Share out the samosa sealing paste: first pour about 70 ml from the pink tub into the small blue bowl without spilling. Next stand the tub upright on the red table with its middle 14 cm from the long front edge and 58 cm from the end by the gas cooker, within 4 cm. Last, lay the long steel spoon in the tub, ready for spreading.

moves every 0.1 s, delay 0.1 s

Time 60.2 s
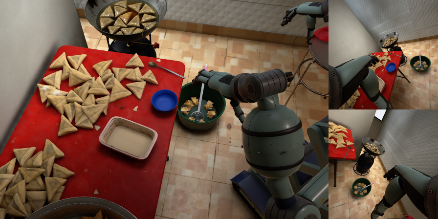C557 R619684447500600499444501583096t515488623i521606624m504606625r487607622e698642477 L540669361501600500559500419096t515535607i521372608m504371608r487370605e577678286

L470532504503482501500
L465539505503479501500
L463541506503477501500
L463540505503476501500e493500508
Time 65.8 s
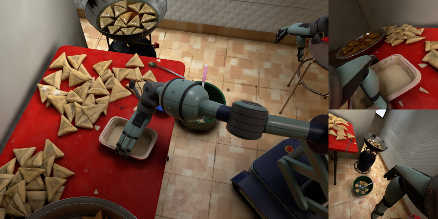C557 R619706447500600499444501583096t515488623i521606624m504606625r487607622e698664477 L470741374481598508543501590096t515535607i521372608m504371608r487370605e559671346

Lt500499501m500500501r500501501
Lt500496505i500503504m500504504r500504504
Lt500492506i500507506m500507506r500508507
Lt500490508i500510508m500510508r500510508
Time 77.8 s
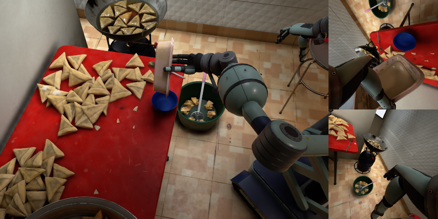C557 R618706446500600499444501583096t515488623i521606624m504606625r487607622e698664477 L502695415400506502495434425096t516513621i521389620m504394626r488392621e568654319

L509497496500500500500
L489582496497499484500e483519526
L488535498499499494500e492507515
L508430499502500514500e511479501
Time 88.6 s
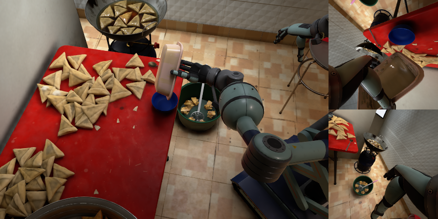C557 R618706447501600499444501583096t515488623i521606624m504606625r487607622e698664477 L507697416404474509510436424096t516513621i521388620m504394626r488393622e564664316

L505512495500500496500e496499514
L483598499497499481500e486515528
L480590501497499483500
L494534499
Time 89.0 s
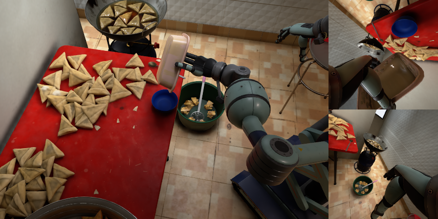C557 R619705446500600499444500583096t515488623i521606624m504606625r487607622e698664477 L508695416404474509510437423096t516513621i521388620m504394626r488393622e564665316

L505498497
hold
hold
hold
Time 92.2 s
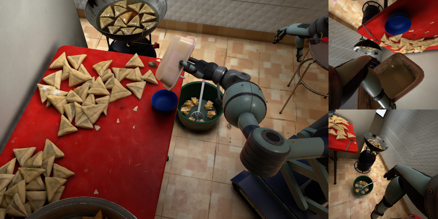C557 R618706447501600499444501583096t515488623i521606624m504606625r487607622e698664477 L513689418413453514524433430096t516513621i521389620m504394626r488393622e565662318

L501494497500500503500
L509460498502500513500
L501503499500500497500
L493536499498500487500
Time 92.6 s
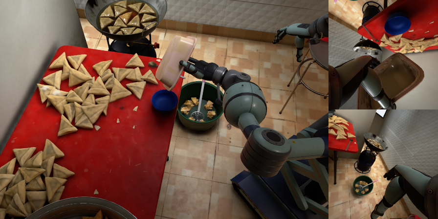C557 R618706447501600499444501583096t515488623i521606624m504606625r487607622e698664477 L513688418413453514524433430096t516513621i521389620m504394626r488393622e565661319

L500493497500500503500
L508460497502500514500
L501503498500500498500
L493536498498500487500
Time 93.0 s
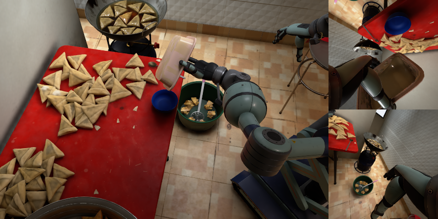C557 R618706447501600499444501583096t515488623i521606624m504606625r487607622e698664477 L513688418413453514524433430096t516513621i521389620m504394626r488393622e565661319

L501494497500499503500
L509460497502500513500
L501502499500500498500
L493535498498500487500
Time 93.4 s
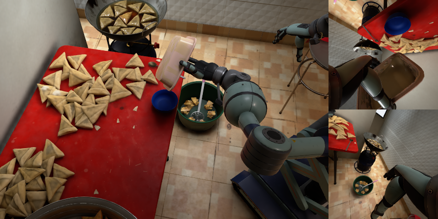C557 R618706447501600499444501583096t515488623i521606624m504606625r487607622e698664477 L513689418413453514524433430096t516513621i521389620m504394626r488393622e565661319

L501493497500500503500
L508460497502500513500e501493505
L501503498500500498500
L493537498498500488500t495483502i501510503m501516501r500509503
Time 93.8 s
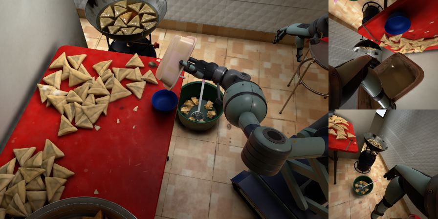C557 R618706447501600499444501583096t515488623i521606624m504606625r487607622e698664477 L513688418413453514524433430096t516513621i521389620m504394626r488393622e565661319

L501494497500500503500
L508460498502500513500
L501503499500500497500
L493536498498499487500
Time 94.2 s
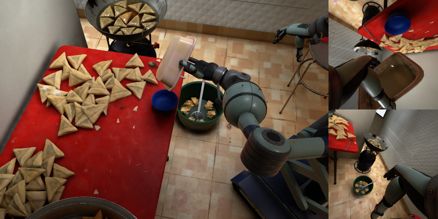C557 R618706447501600499444501583096t515488623i521606624m504606625r487607622e698664477 L513688418413453514524433430096t516512621i521389620m504394626r488393622e565661318

L501493497501499503500
L509460497502500514500
L501503498500501498500
L492536498498500487500
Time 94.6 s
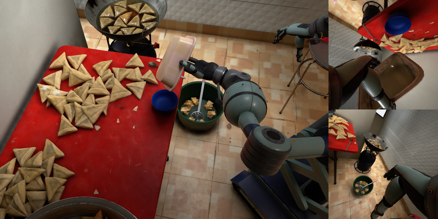C557 R618706447501600499444501583096t515488623i521606624m504606625r487607622e698664477 L513688418413453514525433430096t516512621i521389620m504394626r488393622e565661319

L500494497500499503500
L509460498502500513500
L501503499500500498500
L493536498498500487500
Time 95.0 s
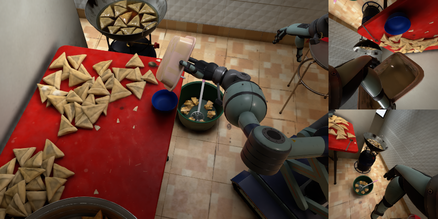C557 R618706447501600499444501583096t515488623i521606624m504606625r487607622e698664477 L513688418413453514525433430096t516512621i521389620m504394626r488393622e565661319

L501494497500500503500e498499509
L509460497502500513500
L501503498500500498500
L493536498498500488500
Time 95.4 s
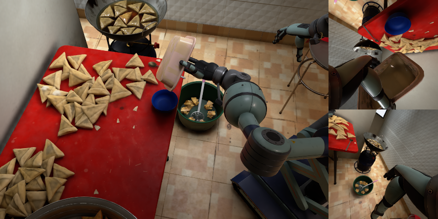C557 R618706447501600499444501583096t515488623i521606624m504606625r487607622e698664477 L513688418413453514524433430096t516512621i521389620m504394626r488393622e565661319

L500494497500500503500
L508460497502500513500
L501503498500500497500
L493536499498500487500
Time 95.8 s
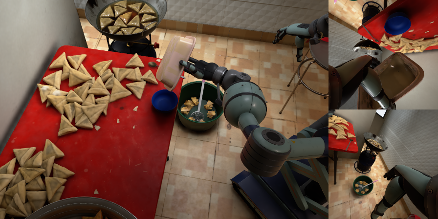C557 R618706447501600499444501583096t515488623i521606624m504606625r487607622e698664477 L513688418413453514524433430096t516512621i521389620m505394626r488393622e565661318

L501493497500499503500
L509460497502500514500
L501503498500500498500
L492536498498500487500
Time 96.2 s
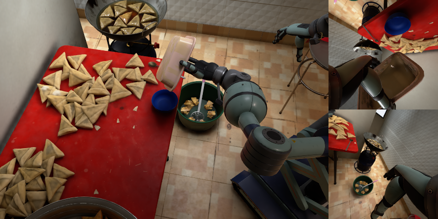C557 R618706447501600499444501583096t515488623i521606624m504606625r487607622e698664477 L513688418413453514525433430096t516512621i521389620m505394626r488393622e565661319

L500493498500500503500
L509460498502500513500
L501502498500500498500
L493536498498500488500
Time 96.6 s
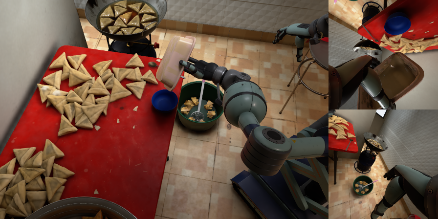C557 R618706447501600499444501583096t515488623i521606624m504606625r487607622e698664477 L513688418413453514524433430096t516512621i521389620m505394626r488393622e565661319

L501494497501500503500
L509460497502500513500
L501502498500500497500
L493536499498500487500
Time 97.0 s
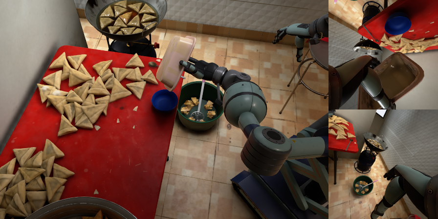C557 R618706447501600499444501583096t515488623i521606624m504606625r487607622e698664477 L513688418413453514524433430096t516512621i521389620m505394626r488393622e565661319

L500494497500499503500e498499511
L508460497502500514500t495484503i501510504m499516501r501510502e501494506
L501503498500500498500
L489550499498500482500
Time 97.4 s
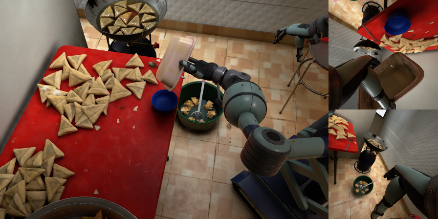C557 R618706447501600499444501583096t515488623i521606624m504606625r487607622e698664477 L513689418413453514524433430096t516513621i521389620m504395626r488393622e565662318

L488545499498500485500r501507502
L495515499499500495500
hold
hold
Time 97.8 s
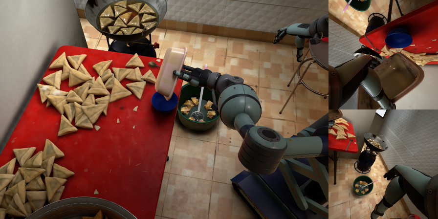C557 R618706447501600499444501583096t515488623i521606624m504606625r487607622e698664477 L509704418406469515512429431096t515514621i522389620m504395626r488394622e563664321

hold
hold
L499499498
hold
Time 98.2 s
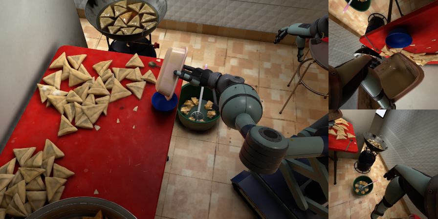C557 R619706447500600499444501583096t515488623i521606624m504606625r487607622e698664477 L510704418406469515513428431096t515514621i522389620m504395626r488394622e563663321

hold
hold
hold
hold
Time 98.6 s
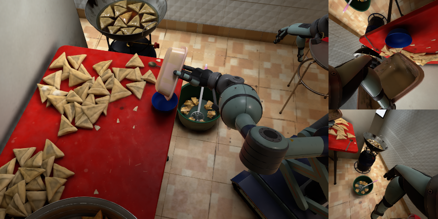C557 R619706447500600499444501583096t515488623i521606624m504606625r487607622e698664477 L510704418406469515513428431096t515514621i522389620m504395626r488394622e563663321

hold
hold
Lt497483503r501508502
hold
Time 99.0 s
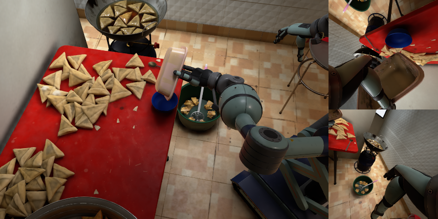C557 R619706447500600499444501583096t515488623i521606624m504606625r487607622e698664477 L510704418406469515513428431096t515514621i522389620m504395626r488394622e563663321

hold
hold
hold
hold
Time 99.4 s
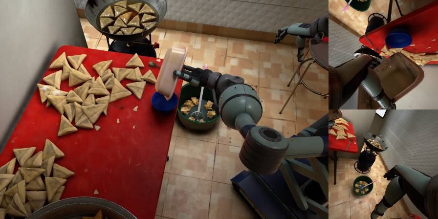C557 R619706447500600499444501583096t515488623i521606624m504606625r487607622e698664477 L510704418406469515513428431096t516514621i522389620m504395626r488394622e563664321

hold
hold
L503500497500503506500
L508494496501505513500
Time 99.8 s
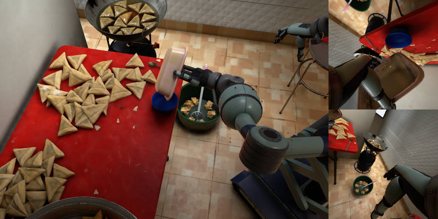C557 R619706447500600499444501583096t515488623i521606624m504606625r487607622e698664477 L510704418406469515513428431096t516513621i522389620m504395626r488394622e563664321

L515450495502504522500
L518416495503502525500i500510503
L506476497501500506500
L491551499498500487500
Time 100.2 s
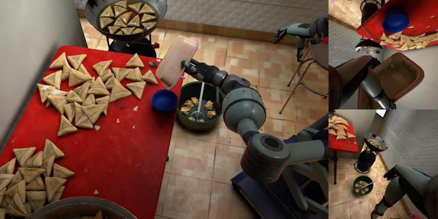C557 R619706447500600499444501583096t515488623i521606624m504606625r487607622e698664477 L515685418418445519527435429096t516513621i522389620m504395626r488394622e565664315

L495519498499500496500
L508447496502500514500
L506478497501500504500
L494549498498500486500
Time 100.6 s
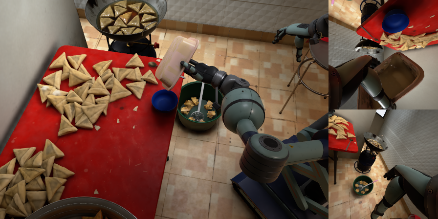C557 R618706447501600499444501583096t515488623i521606624m504606625r487607622e698664477 L514686418419445519527435429096t516513621i521389620m504395626r488394622e565664315

L495519498499499496500
L506449497502500514500
L505479498501500504500
L496548497498500487500
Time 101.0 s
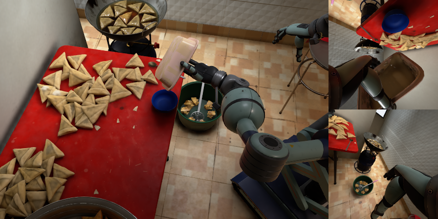C557 R618706447501600499444501583096t515488623i521606624m504606625r487607622e698664477 L514686418418445519527435429096t516513621i521389620m504395626r488394622e565664315

L497518497499500496500e496501515
L506449497502500513500e503491501
L504480498501500504500
L495548498498500487500
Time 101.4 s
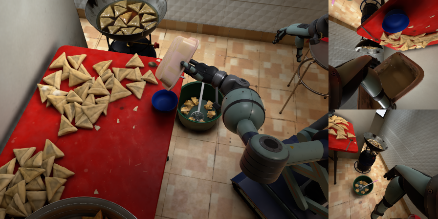C557 R618706447501600499444501583096t515488623i521606624m504606625r487607622e698664477 L514686418418446519527435429096t516513621i521389620m504395626r488394622e565665315

L497519497499499496500
L507449497502500514500
L504480498501500504500
L495549498498500487500
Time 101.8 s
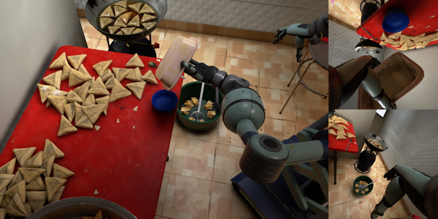C557 R618706447501600499444501583096t515488623i521606624m504606625r487607622e698664477 L514686418419445519527435429096t516513621i521389620m504395626r488394622e565665315

L497518497499500496500t495483503m501516501r501508502
L507448497502500513500
L504479498501500504500
L495549498498499487500
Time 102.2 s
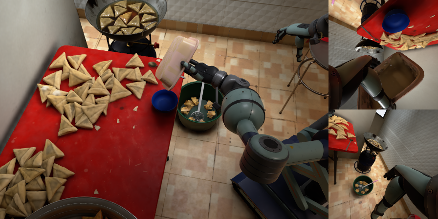C557 R618706447501600499444501583096t515488623i521606624m504606625r487607622e698664477 L514686418418445519527435428096t516513621i521389620m504395626r488394622e565664315

L496518497499499496500
L506449497502500513500
L504480497501500504500
L495549497498500487500
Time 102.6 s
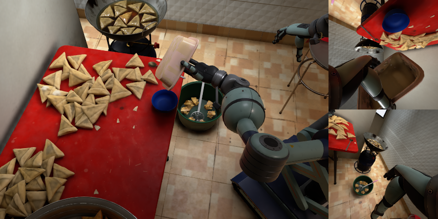C557 R618706447501600499444501583096t515488623i521606624m504606625r487607622e698664477 L514686418418446519527435429096t516513621i521389620m504395626r488394622e565664316

L497518497499500497500
L507449497502500514500
L505480498501500504500
L495549498498500486500
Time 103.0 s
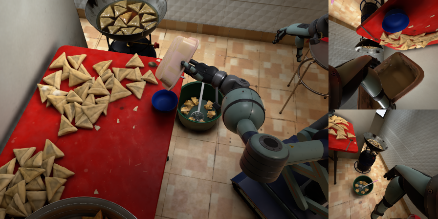C557 R618706447501600499444501583096t515488623i521606624m504606625r487607622e698664477 L514686418419445519527436428096t516513621i521389620m504395626r488394622e565664315

L496518497499500496500
L506448497501500514500e504489501
L505480498500500504500
L495549498498499487500
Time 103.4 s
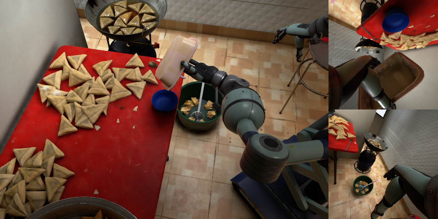C557 R618706447501600499444501583096t515488623i521606624m504606625r487607622e698664477 L514686418419445519527435429096t516513621i521389620m504395626r488394622e565664315

L497518497500499496500
L507449497502500513500
L504480498501501504500
L494549498498500487500
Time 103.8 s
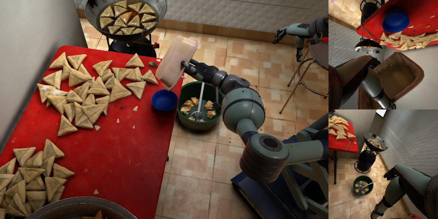C557 R618706447501600499444501583096t515488623i521606624m504606625r487607622e698664477 L514686418418445518527435429096t516514621i521389620m504395626r488394622e565664315

L496518497499499496500
L507448497502500514500
L505480497501500504500
L495549497498500487500
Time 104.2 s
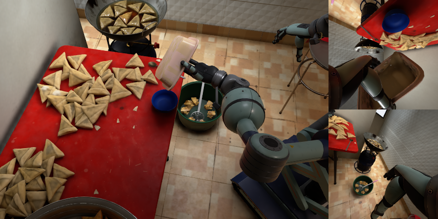C557 R618706447501600499444501583096t515488623i521606624m504606625r487607622e698664477 L514686418418445519527435429096t516514621i521389620m504395626r488394622e565664315

L497517497499500496500
L507449497502500513500
L504479498501500504500
L495548498498500487500
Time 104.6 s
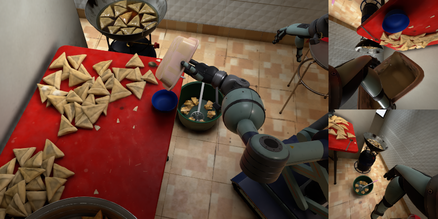C557 R618706447501600499444501583096t515488623i521606624m504606625r487607622e698664477 L514686418418446519527435429096t516514621i521389620m504395626r488394622e565664315

L497518497499500496500
L507449497502500514500
L504480498501500505500t497483503r500508502
L495549498498499487500
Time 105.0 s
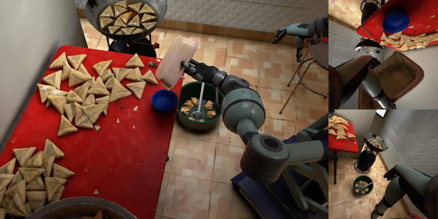C557 R618706447501600499444501583096t515488623i521606624m504606625r487607622e698664477 L514686418418445519527435428096t516514621i521389620m504395626r488394622e565664315

L496518497499499496500
L507448497501500513500e503490501
L505479498501500504500e499496507
L495549498498500487500e492505522
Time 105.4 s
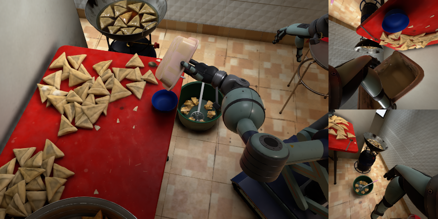C557 R618706447501600499444501583096t515488623i521606624m504606625r487607622e698664477 L514686418418445519527435429096t517513621i521389620m504395626r488394622e565664315

L496519497499500496500e497496516
L506449497502500513500e504485502
L504480498501500504500
L495549497498500487500
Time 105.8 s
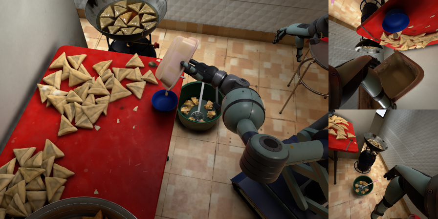C557 R618706447501600499444501583096t515488623i521606624m504606625r487607622e698664477 L514686418418445519527435429096t517513621i521389620m504395627r488394622e565664315

L497519497499500496500
L507449497502500513500
L504479498501500504500t494483503
L493558498497500485500
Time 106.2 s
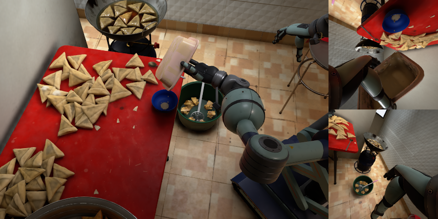C557 R618706447501600499444501583096t515488623i521606624m504606625r487607622e698664477 L514686418418445519527435428096t517513621i521389620m504395627r488394622e565664315

L487571498497499483500
L492532499
L500501499500500499500
hold
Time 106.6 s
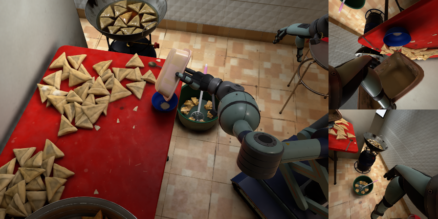C557 R618706447501600499444501583096t515488623i521606624m504606625r487607622e698664477 L511705418411460519517430430096t516514621i521389620m504395627r488394622e563667319

hold
hold
hold
L501498499
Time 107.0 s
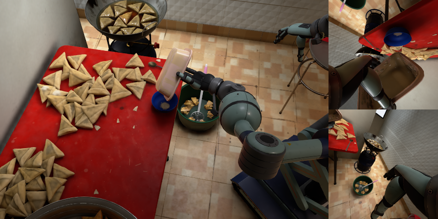C557 R619706447500600499444501583096t515488623i521606624m504606625r487607622e698664477 L511705418411460519516430430096t516514621i521389620m504395627r488394622e563667319

hold
hold
hold
hold
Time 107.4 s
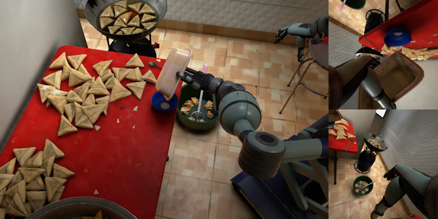C557 R619706447500600499444501583096t515488623i521606624m504606625r487607622e698664477 L511704418411460519516430430096t516514621i521389620m504395627r488394622e563667319

hold
hold
hold
hold
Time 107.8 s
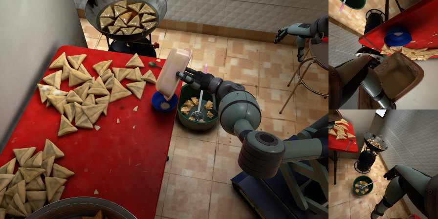C557 R619706447500600499444501583096t515488623i521606624m504606625r487607622e698664477 L511705418411460519516430430096t516514621i521389620m504395627r488394622e563667319

hold
hold
hold
hold
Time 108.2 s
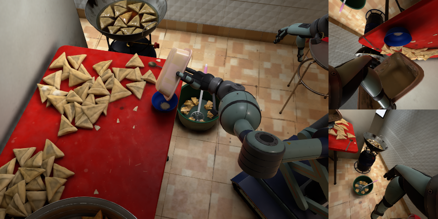C557 R619706447500600499444501583096t515488623i521606624m504606625r487607622e698664477 L511705418411460520516430430096t516514621i521389620m504395627r488394622e563667319

hold
hold
hold
L504498498500499505500
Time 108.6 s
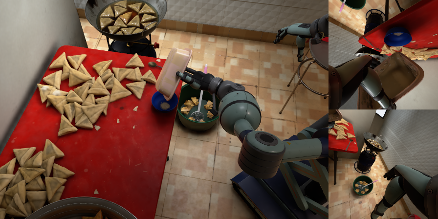C557 R619706447500600499444501583096t515488623i521606624m504606625r487607622e698664477 L511705418411460520516430430096t516514621i521389620m504395627r488394622e563667319

L508488498501499510500
L514442497502499519500
L517403496503499525500
L507464496502500508500
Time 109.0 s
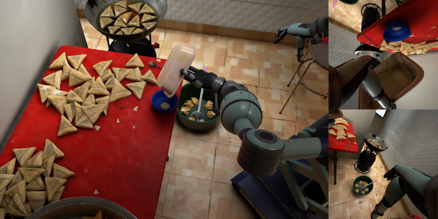C557 R618706447500600499444501583096t515488623i521606624m504606625r487607622e698664477 L514695418417447518527434430096t516514621i521389620m504395627r488394622e563665320

L492559498498500486500
L492541498498500492500
L506446497502500513500
L509452497502500510500
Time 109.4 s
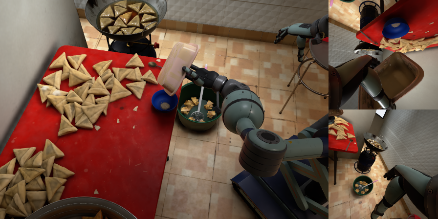C557 R618706447500600499444501583096t515488623i521606624m504606625r487607622e698664477 L514696418417446518527434430096t516514621i521389620m504395626r488394622e563666320

L497544497499499489500
L492553499498500489500
L502465498501500509500
L509442497502500512500
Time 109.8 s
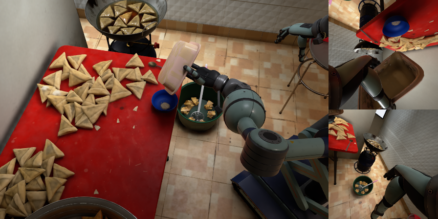C557 R619706447500600499444501583096t515488623i521606624m504606625r487607622e698664477 L515696418417447518527434430096t515514621i521389620m504395626r488394622e563666320

L501523496499500493500
L493559498497500487500
L499485498500499505500
L508437498502500514500
